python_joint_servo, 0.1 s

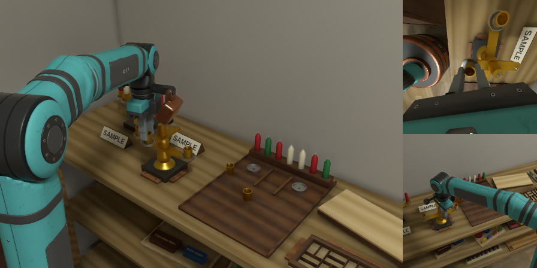R joints -35 0 104 0 76 103, 544 333 161, 0 0 -100, 93 37 0, 25. Camera -80 -537 782, 60 62 -51, 71 -70 -2
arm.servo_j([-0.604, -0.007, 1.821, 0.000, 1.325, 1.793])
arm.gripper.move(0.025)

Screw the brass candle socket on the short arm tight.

arm.servo_j([-0.603, -0.007, 1.820, 0.000, 1.327, 2.385])
arm.gripper.move(0.000)
